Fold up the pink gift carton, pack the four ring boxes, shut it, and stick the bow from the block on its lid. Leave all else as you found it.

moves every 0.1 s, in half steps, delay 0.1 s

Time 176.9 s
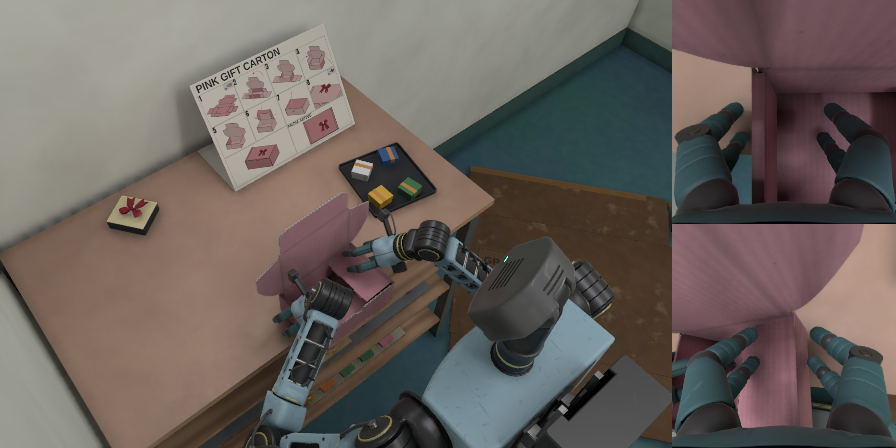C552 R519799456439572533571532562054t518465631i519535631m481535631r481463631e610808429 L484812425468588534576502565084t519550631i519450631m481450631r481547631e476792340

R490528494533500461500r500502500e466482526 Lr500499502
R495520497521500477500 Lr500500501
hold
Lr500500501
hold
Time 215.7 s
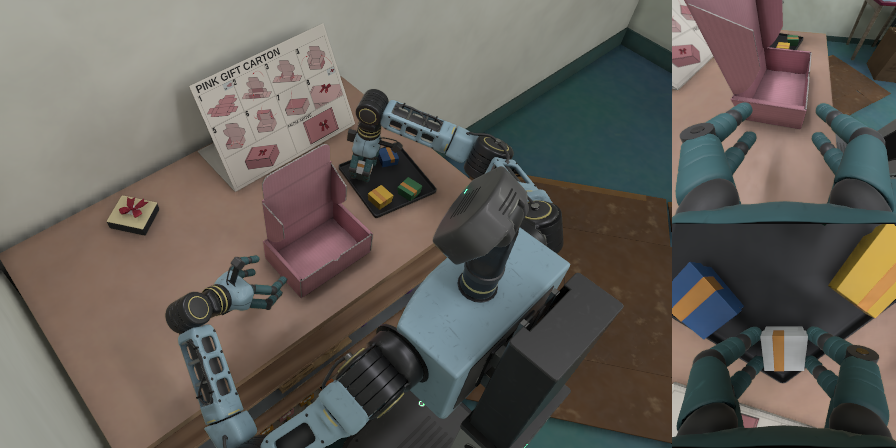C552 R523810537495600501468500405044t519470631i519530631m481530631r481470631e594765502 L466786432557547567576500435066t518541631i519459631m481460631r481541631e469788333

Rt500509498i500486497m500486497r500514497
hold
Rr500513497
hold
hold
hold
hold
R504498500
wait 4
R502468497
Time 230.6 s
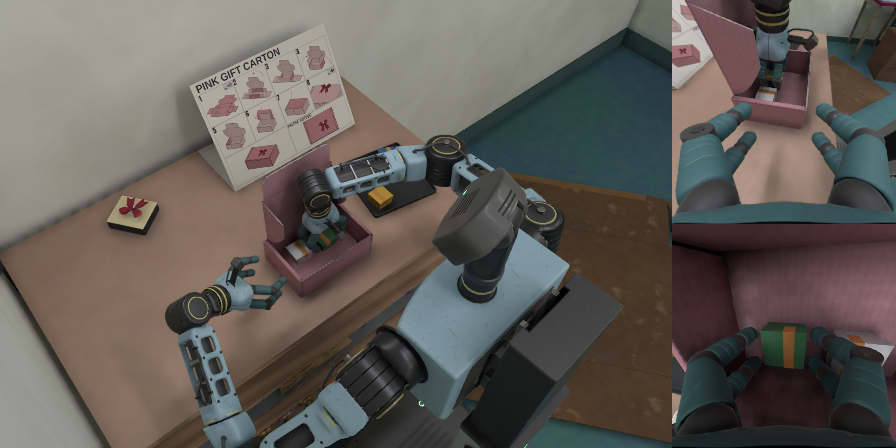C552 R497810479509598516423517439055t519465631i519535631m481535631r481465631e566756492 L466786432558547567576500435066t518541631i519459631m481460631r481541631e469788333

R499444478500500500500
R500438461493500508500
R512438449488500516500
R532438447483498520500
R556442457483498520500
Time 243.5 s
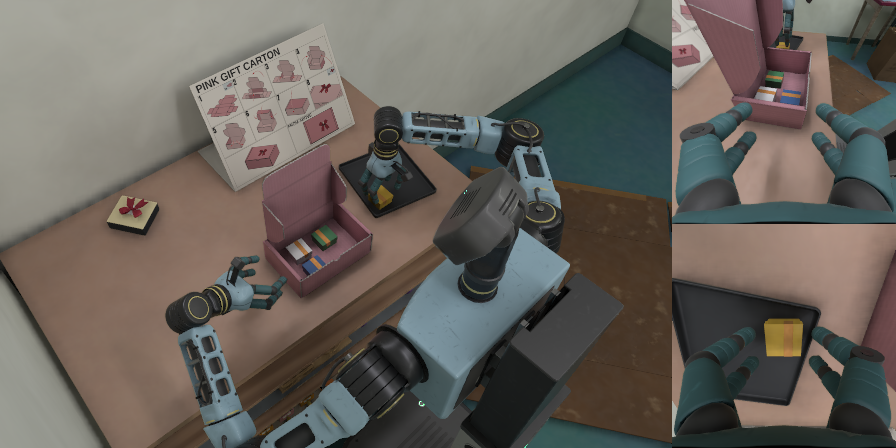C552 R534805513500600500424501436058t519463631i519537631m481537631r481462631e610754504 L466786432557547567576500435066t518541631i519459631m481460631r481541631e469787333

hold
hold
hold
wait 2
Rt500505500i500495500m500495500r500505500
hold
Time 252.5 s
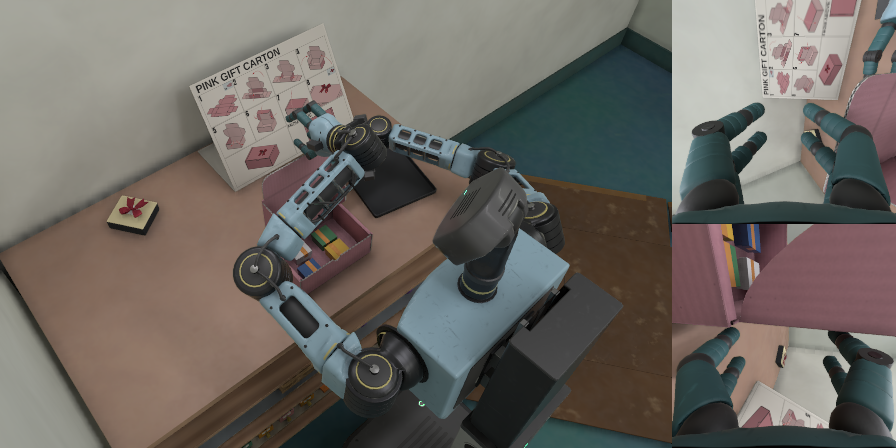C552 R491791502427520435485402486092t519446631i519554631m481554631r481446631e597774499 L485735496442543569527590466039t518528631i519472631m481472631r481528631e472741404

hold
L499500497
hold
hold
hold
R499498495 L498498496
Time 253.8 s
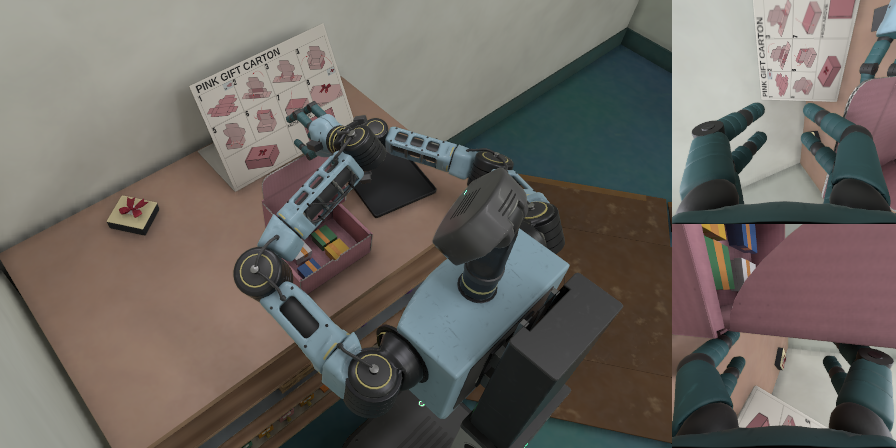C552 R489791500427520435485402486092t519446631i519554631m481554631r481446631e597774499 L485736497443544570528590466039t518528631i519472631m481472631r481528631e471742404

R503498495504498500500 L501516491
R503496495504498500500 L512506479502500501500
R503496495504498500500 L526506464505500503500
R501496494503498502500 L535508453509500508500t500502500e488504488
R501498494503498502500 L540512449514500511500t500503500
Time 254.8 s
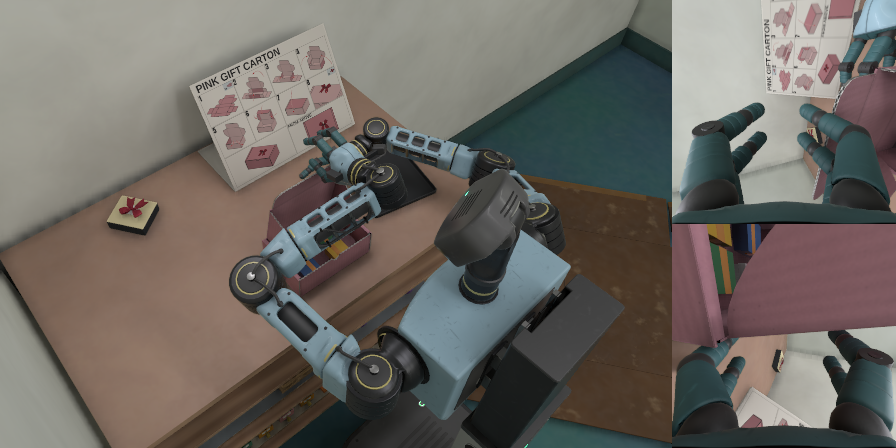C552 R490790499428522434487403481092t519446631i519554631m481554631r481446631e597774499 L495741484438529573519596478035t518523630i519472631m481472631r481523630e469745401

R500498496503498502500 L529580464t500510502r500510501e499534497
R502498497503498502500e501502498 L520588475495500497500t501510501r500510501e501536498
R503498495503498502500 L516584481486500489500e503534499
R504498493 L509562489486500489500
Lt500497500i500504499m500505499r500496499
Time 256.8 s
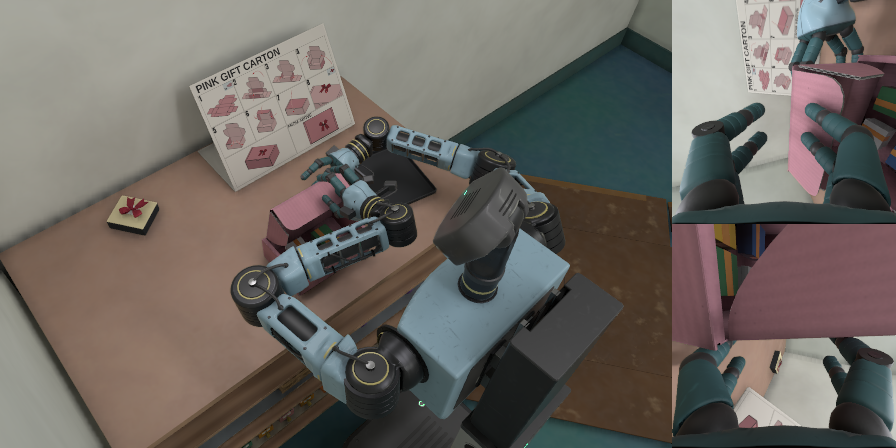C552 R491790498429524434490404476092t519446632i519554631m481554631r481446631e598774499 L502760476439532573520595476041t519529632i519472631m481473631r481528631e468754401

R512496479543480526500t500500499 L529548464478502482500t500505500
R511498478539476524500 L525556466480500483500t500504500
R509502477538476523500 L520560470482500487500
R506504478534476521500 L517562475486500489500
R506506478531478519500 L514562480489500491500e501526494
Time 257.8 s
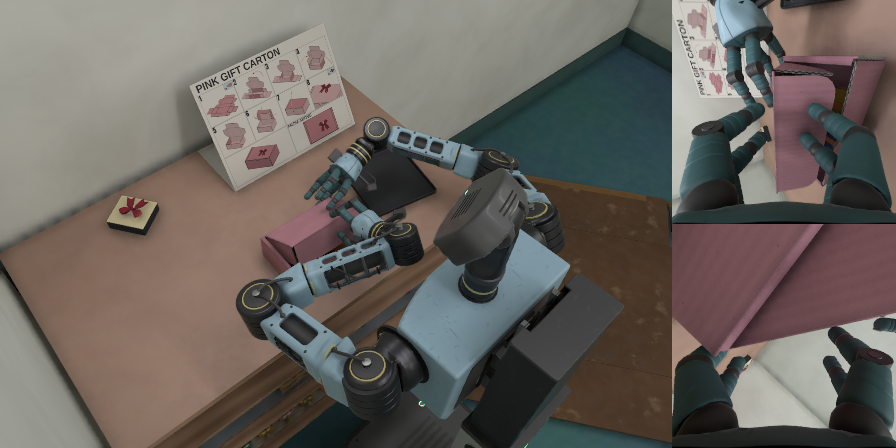C552 R494791491437535431528427437093t518445631i519554631m481554631r481446631e600774499 L509781467447553566533585459043t519532632i519472631m481473631r481526631e470765400

R504518486514492515500t501502501 L499548497t500497499
R503516488510494511500 L499534497r500503501
Rt502503501 L499520497t500497499r500503501
hold
R500502496t502503501
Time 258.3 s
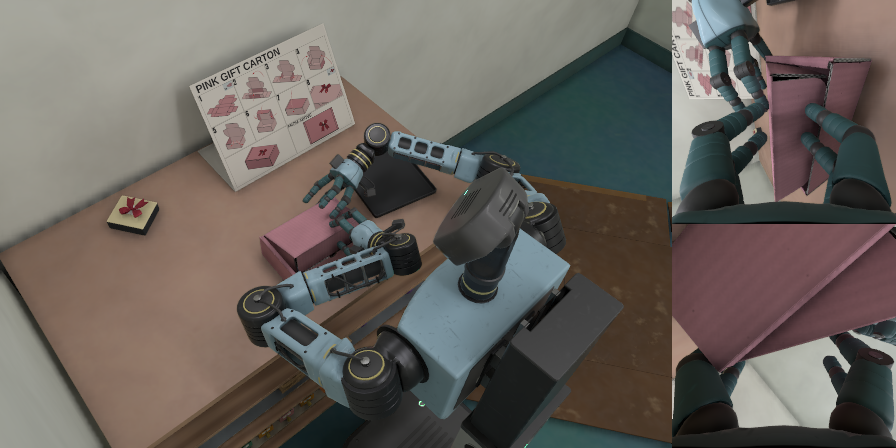C552 R495794490437535431538437433094t518444631i519555631m481554631r481446631e601776498 L509790467447553566533585458041t519529631i519472631m481473631r481528631e470768398

Rt501504501i500499500
Rt501504501 Lt500498500
R500502496i500498500 L498500499t500501500i500496500m500496500r500505500
R498510496501500503500 L504502493500500500500t500502500r500506500
R496518500504500505500t501504501 L508504486t500503500r500506500
R496528500505500508500 L512496479
R498532496504498505500i500496501 L513486478
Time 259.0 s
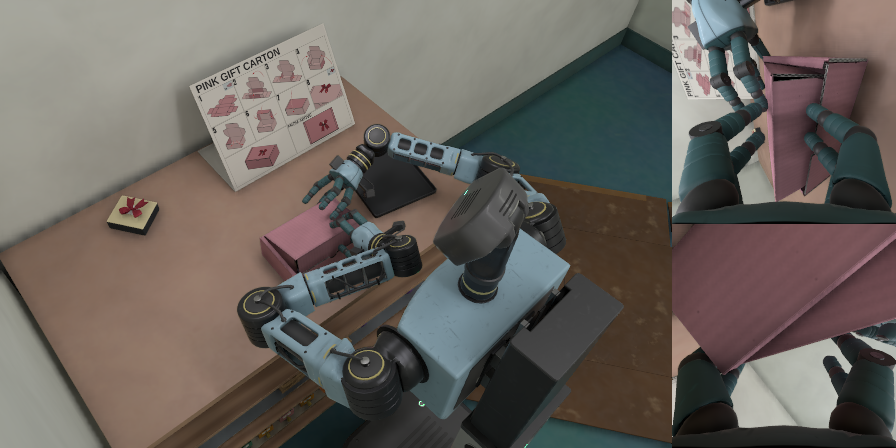C552 R495795490436535431540439432094t519446631i519557630m481554631r481446631e601777498 L510790466447554566533584458046t519531631i519469631m481470631r481532631e470769398

R499532497i500494501 L512476484
R500530496502500501500i500493501 L509468489r500499500e503484511
R501526498t500500499 L504464493r500497500e498474511
R501520498i500492502 L502466497e497470510
L500476496e499478506
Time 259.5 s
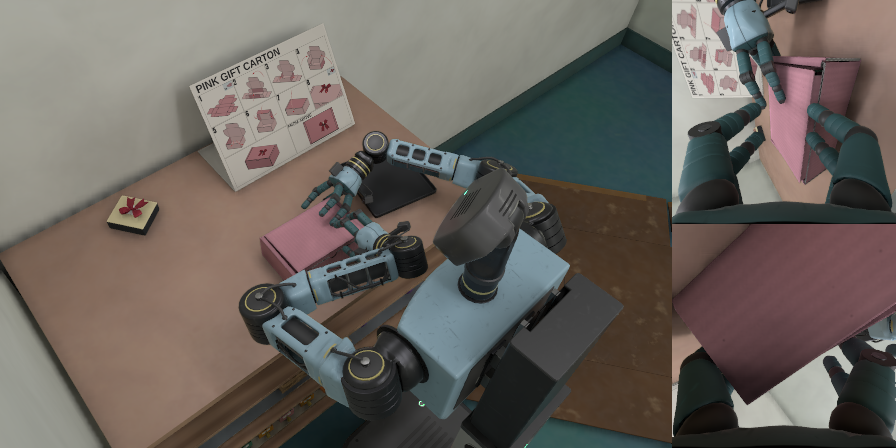C552 R494801490436535431542441431092t519448632i519556630m481554631r481446631e600779497 L512786463447554566533584458047t519532631i519469631m481469631r481534631e471767400

R499506497t500499500i500493502
hold
R499502497t499499500i500494501
hold
hold
Ri500493501 Lt500502501i500498501m500498501r500502501
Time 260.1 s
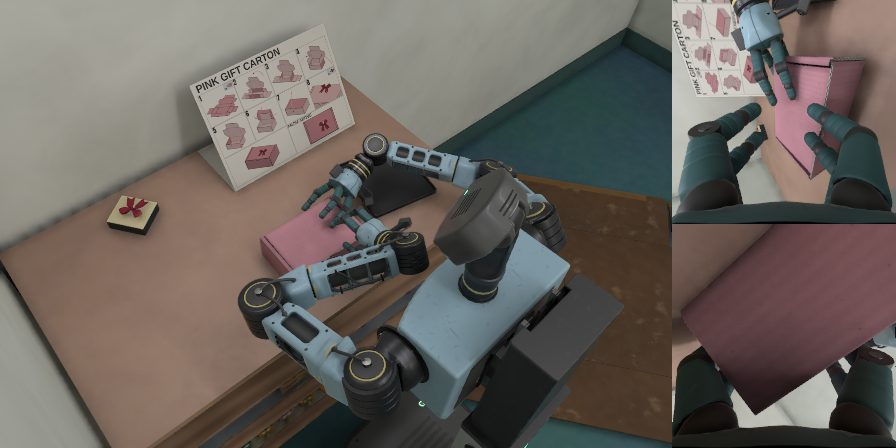C552 R494802490436535431542441431092t518446631i519554631m481554631r481446631e600780496 L512783463447554566533584458047t519532631i519469631m481469631r481532631e471765400

Lt500510502i500490502m500489502r500510502
Lt500520502i500478502m500477502r500522502
Lt500528500i500470500m500470500r500530500
Lt500525498i500473498m500473498r500526498
Lt500516498r500517497
hold
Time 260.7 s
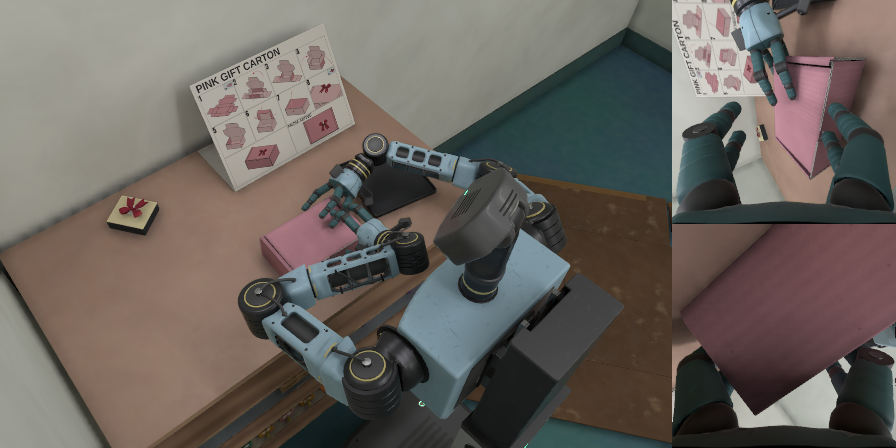C552 R494802490436534431542440431092t518446631i519554631m481554631r481446631e600780496 L512783463447553566533584458100t519559632i519442633m481442633r481558633e471765400

Lm500497499
Lt500501500
R500480507 L477498488498498485500t500488500i500512500m500512500r500488500
R503444525 L437498469497494458500t500488500m500512500r500488500
R511414539501502498500i500494501e501458522 L403498451492496432500t500489500i500512500m500511500r500489500
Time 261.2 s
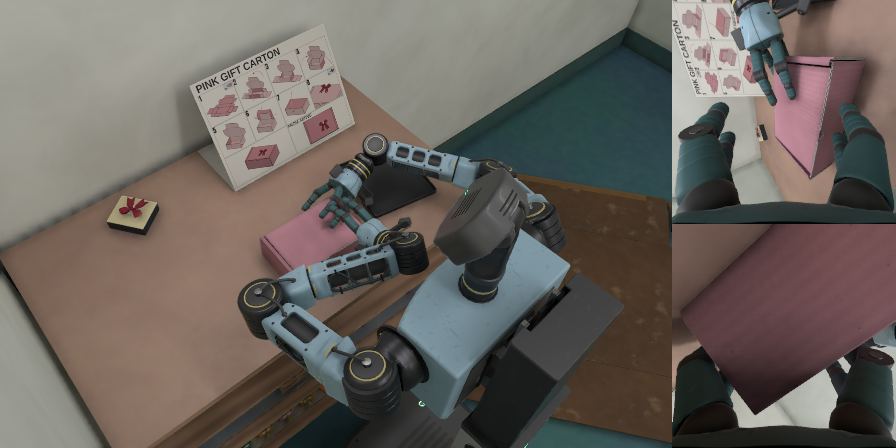C552 R495802490436535431542440431091t518446631i519553631m481554631r481446631e600780497 L512783463448555566535584458112t519564632i519436631m481436631r481564631e470765400

R522404546503504495500i500502500 L390496443486504415500t500490499i500511499m500510499r500490499
R530414544510514480500i500505499 L391494441492516409500t500489499i500511499m500511500r500489500
R537434539518530455500 L393492441510524410500t500489495i500512494m500511496r500489496
R544452536526546437500 L387488436529518413500t500487487i500513487m500512489r500488489e488488229
R548466533532558428500 L376486427540502419500t500484482i500517482m500514484r500485484
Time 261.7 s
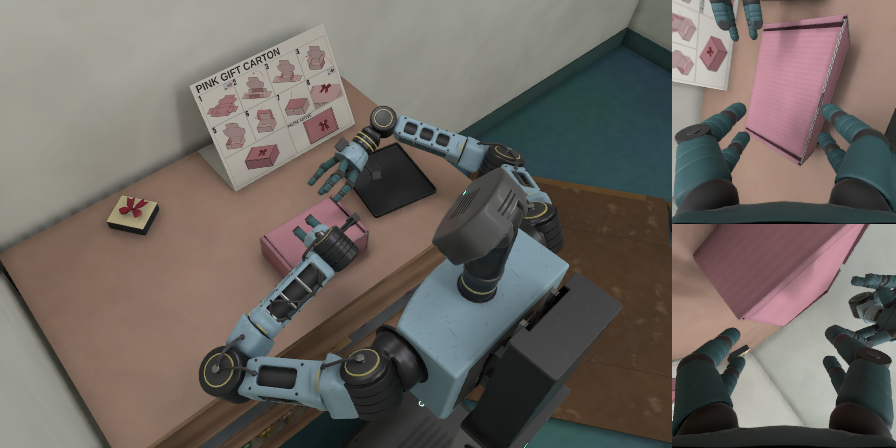C552 R498787499436544437531440426089t518446631i519552631m481554631r481446631e604770501 L493784453489577562570551450073t519545630i519455630m481454631r481546631e456772364

R552474534533566429500i500501500 L364486423531492418500t500486485i500514485m500515484r500485484
R553480536536570433500 L354486424512494414500t500490489i500511488m500512487r500488487
R553484539538576437500 L375484441501498424500t500491494i500509493m500509491r500491491
R552486538542578441500 L418484465500502449500t500491497i500508496m500508495r500492495
R552486538545582448500 L464490483500502472500t500497499i500505498m500509497r500492497
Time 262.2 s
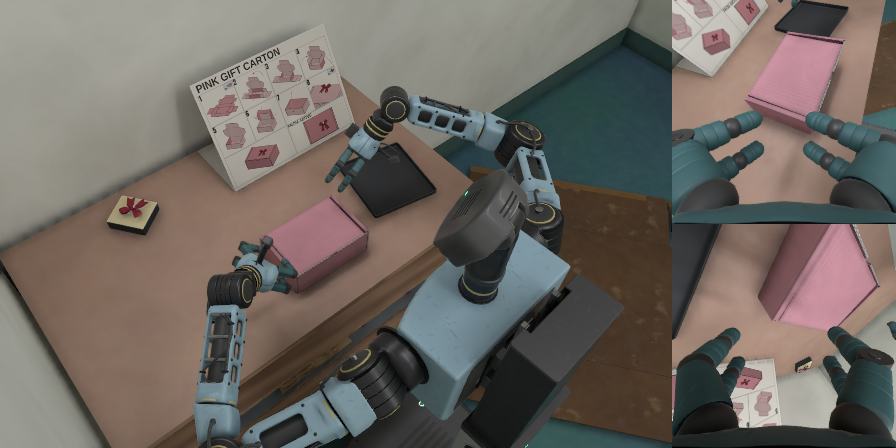C552 R509782506449583479469459414091t518446631i519554631m481554631r481446631e610754504 L468782439530562573589510455035t519525610i519474611m481473612r481527612e460762325

R553484536549584453500e466450503 Lt500496499i500505499m500503498r500498498
R545486530543570463500e462458501 L500498496t500498500m500505499r500496499
R528490519530546478500 Lt500497499i500503498m500503498r500497498
Lt500499500i500502500m500503500r500497500
Lt500498498i500504498m500503498r500496498
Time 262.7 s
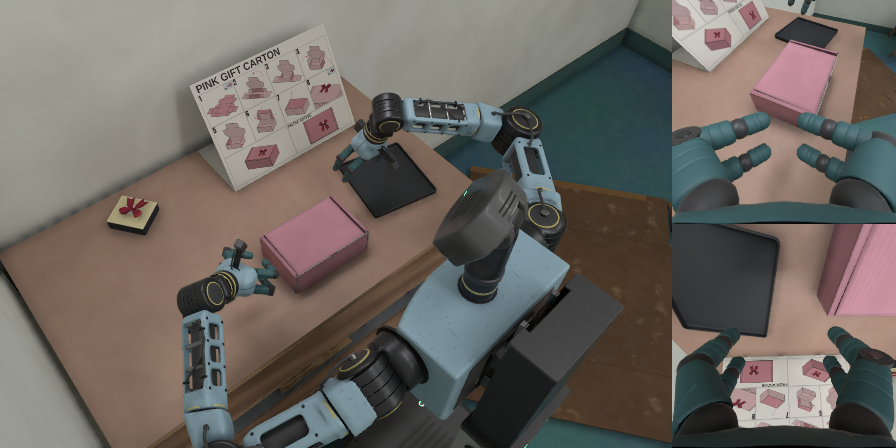C552 R518781514477594524423497436091t518446631i519554631m481554631r481446631e606745505 L463781437538557573589500454022t519519609i519481609m481480609r481520609e460763324

Lt500500501i500500501m500500501r500499501
Lt500500501
Lt500501501i500499501
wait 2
R504500500 L504500500
hold
R504500500
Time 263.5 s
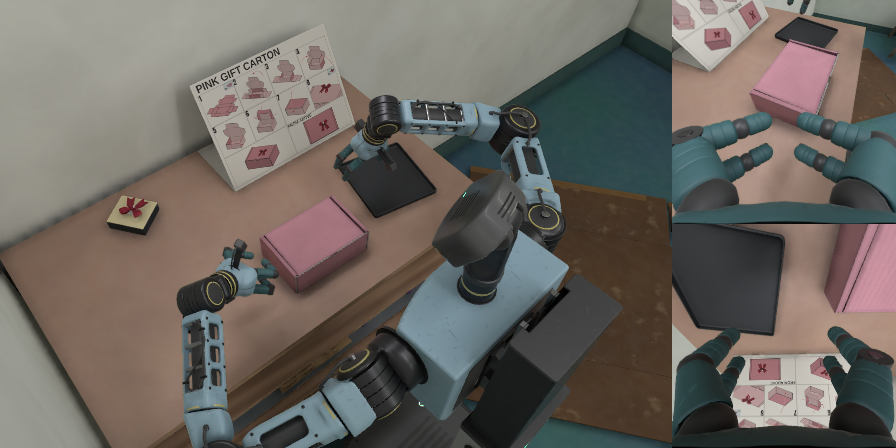C552 R519780515479594527421500439091t518446631i519554631m481554631r481446631e605745505 L463781437538557573589500454021t519519609i519482609m481481609r481518609e460763324

hold
hold
hold
B500501495
B499503486
B499506475
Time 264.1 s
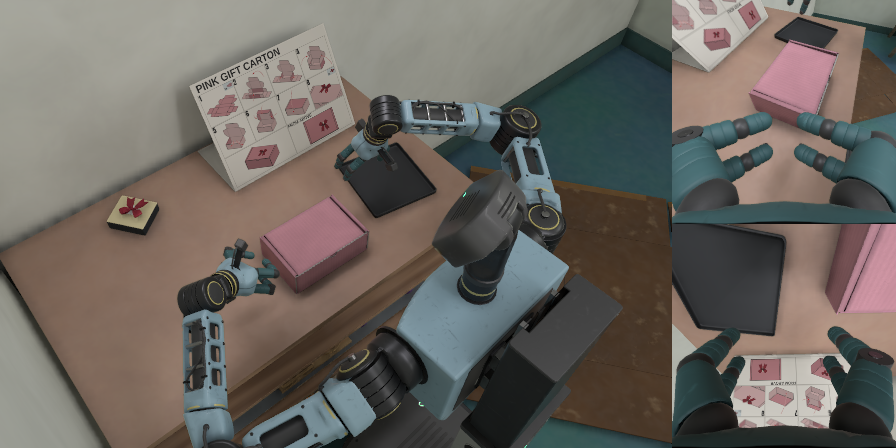C552 R519781515479594528420500439091t518446631i519554631m481554631r481446631e606745505 L464781438538557572589500453021t519519609i519482609m481481609r481518609e460763324

L503498499 B498509465
B498511456
B498512448
B498514440
B498516434
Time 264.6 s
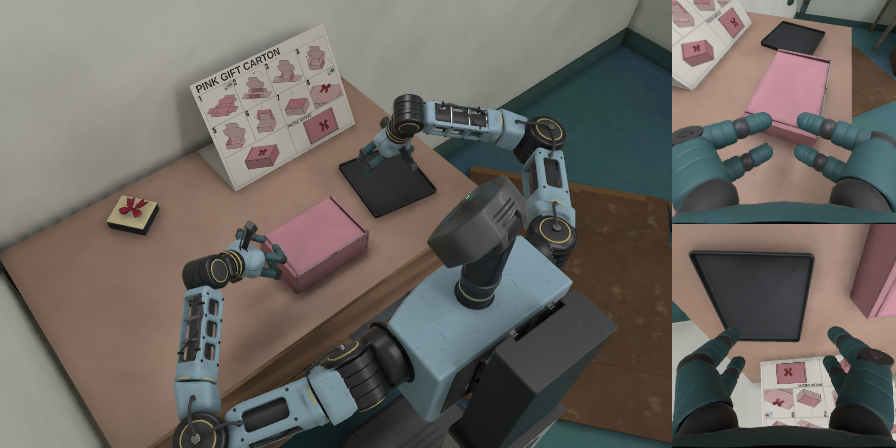C552 R536780517483594530413500451091t518446631i519554631m481554631r481446631e620745495 L469781449548557566581500441021t519519609i519482609m481481609r481518609e449763338

B497517429
B497517425
B497518422
B498519421
B497519421
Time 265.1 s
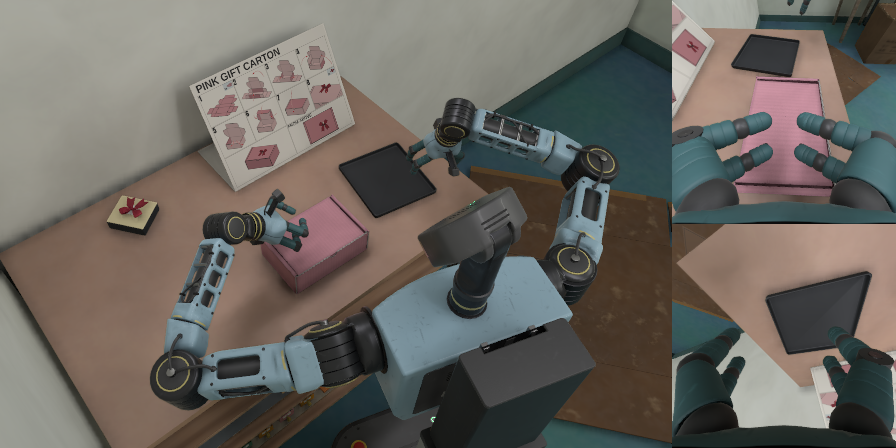C552 R568780516492594534403500477091t518446631i519554631m481554631r481446631e642745471 L485781468564557550562500421021t519519609i519482609m481481609r481518609e435763366

B497518422
B497518425
B498517430
B498515436
B498513442
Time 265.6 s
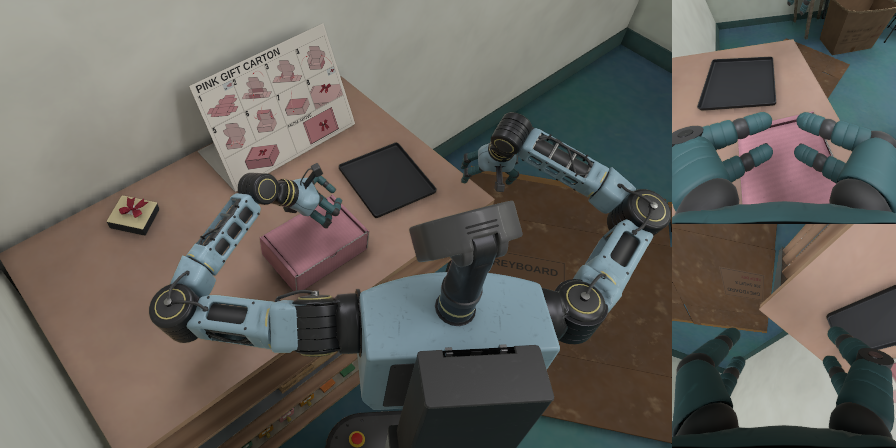C552 R599780505502594534400500506091t518446631i519554631m481554631r481446631e658745441 L507781483576557530537500407021t519519609i519482609m481481609r481518609e430763400

B498512449
B498510458
B498508468
B499505477
R501500498 B500503487
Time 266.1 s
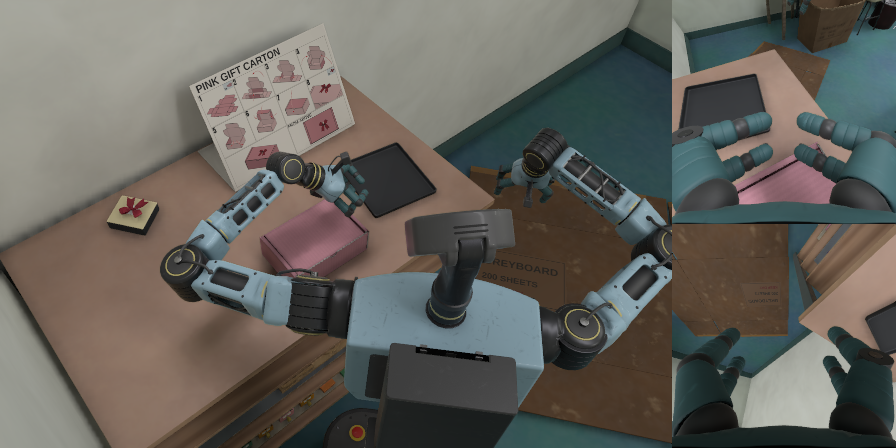C552 R617780494508594533403500524091t518446631i519554631m481554631r481446631e663745420 L522781489580557516520499402021t519519609i519482609m481481609r481518609e431763420

hold
hold
hold
hold
L448504501505502515500
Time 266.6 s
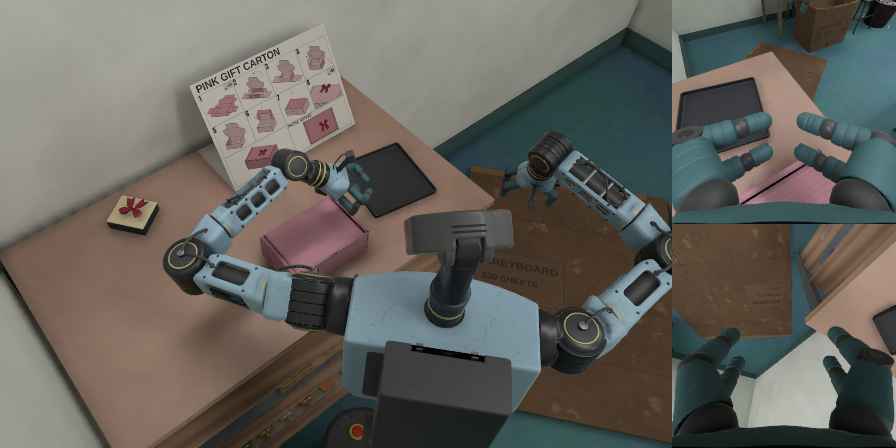C552 R619781492509594533403500526091t518446631i519554631m481554631r481446631e663745418 L524781489581557514517500402021t519519609i519482609m481481609r481518609e432763423

L396508505508502530500
L356512507509504543500
L340512506511504548500
L334512505510506550500
L333512507510506550500
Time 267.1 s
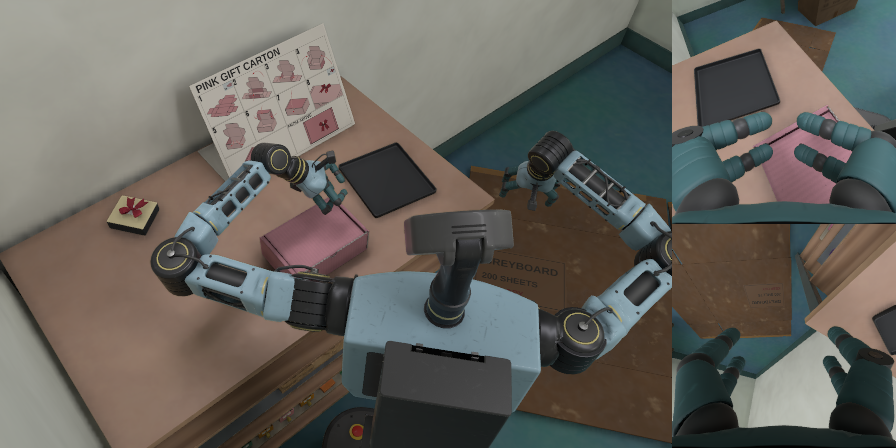C552 R619781492509594533403500526091t518446631i519554631m481554631r481446631e664745418 L505783491569571516515507401021t519519609i519482609m481481609r481518609e427754417

L333512507509508552500
L333514507509508552500
L331514506506508552500
L331514506503508553500
L331514506503510553500
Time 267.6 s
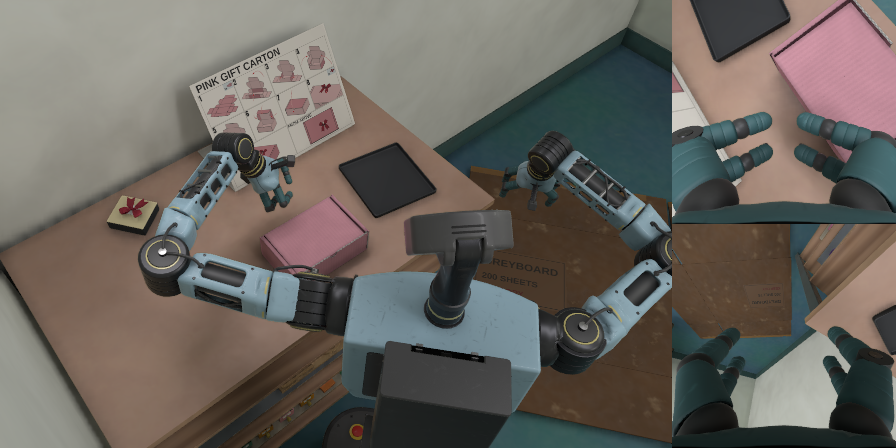C552 R619781492509594533403500526091t518446631i519554631m481554631r481446631e663745418 L471786493543589518506517402021t519519609i519482609m481481609r481518609e425741409

L333516507503510553500
L334516505501510552500
L334516505500510554500
L334516505499510553500
L333516507498510555500
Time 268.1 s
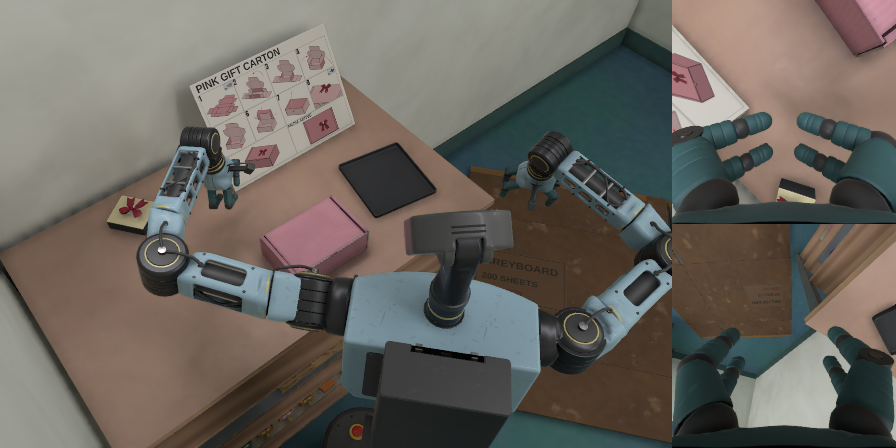C552 R619781492509594533403500526091t518446631i519554631m481554631r481446631e663745418 L437790495512598518493519402021t519519609i519482609m481481609r481518609e425739408

L333516507496510554500
L334518505496508554500
L333518507494508552500
L334518505493508554500
L334520505491508553500
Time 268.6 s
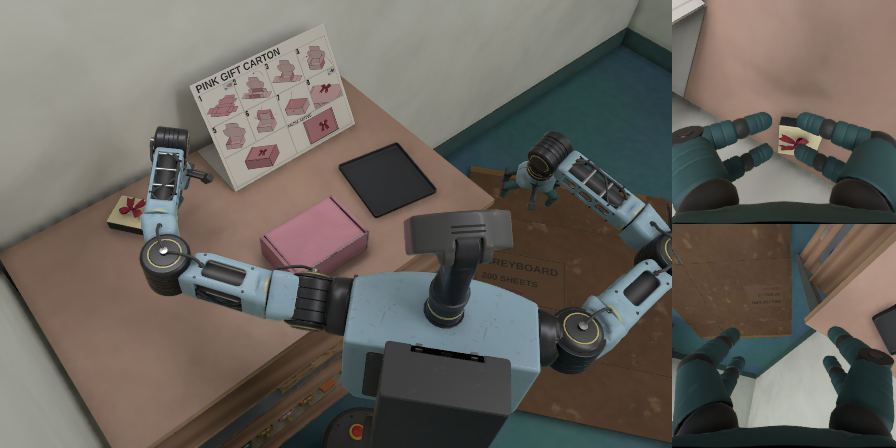C552 R619781492509594533403500526091t518446631i519554631m481554631r481446631e663745418 L403793497479596517480512403021t519519609i519482609m481481609r481518609e426745412

L344520504491508550500
L389514503493506538500
L439506501
hold
hold
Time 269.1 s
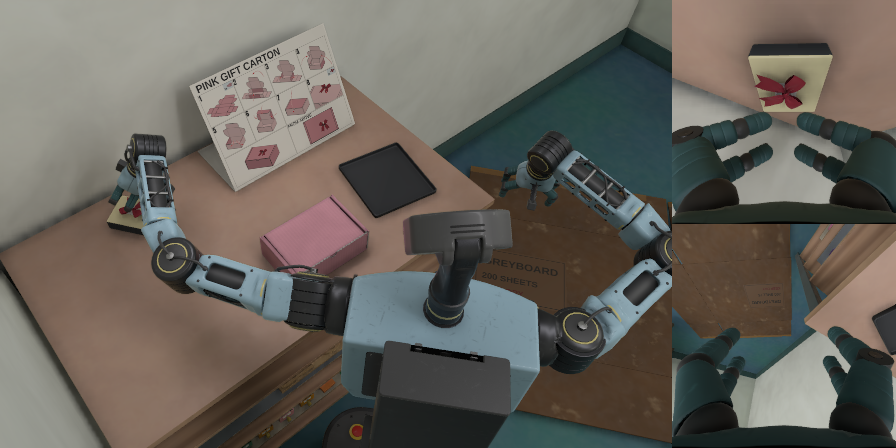C552 R619781492509594533403500526091t518446631i519554631m481554631r481446631e664745418 L375796498454588514473501404021t519519609i519482609m481481609r481518609e429756419

L499500497500500504500
L501500498
hold
hold
Re500492500 L484530504500502500500e511508516
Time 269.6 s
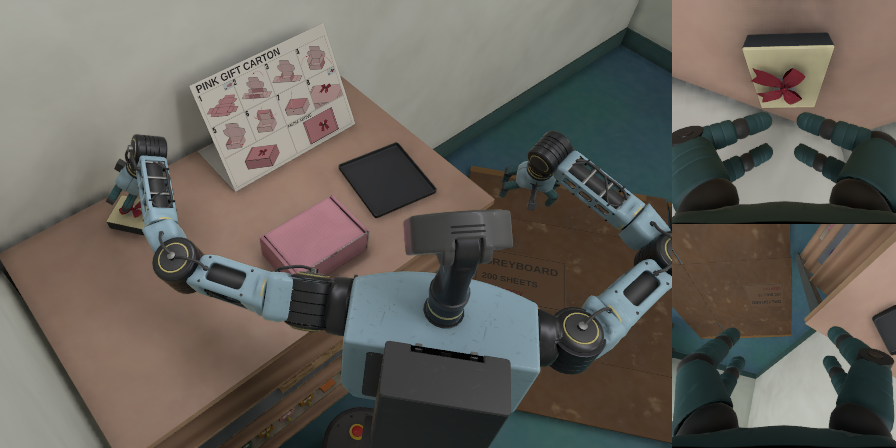C552 R619781492509594533403500526091t518446631i519554631m481554631r481446631e664745418 L374796498452586513473500404021t519519609i519482609m481481609r481518609e429757420

L467558508500506500500
L467570508
L478564505500504500500
L493540500
hold
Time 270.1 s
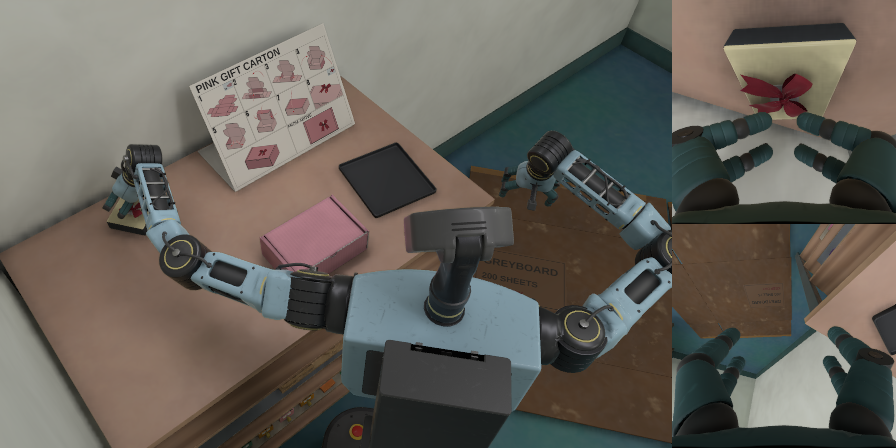C552 R619781492509594533403500526091t518446631i519554631m481554631r481446631e664744417 L369806500452587514471500404021t519519609i519482609m481481609r481518609e431760424

L502504497
hold
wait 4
L503498499
hold
hold
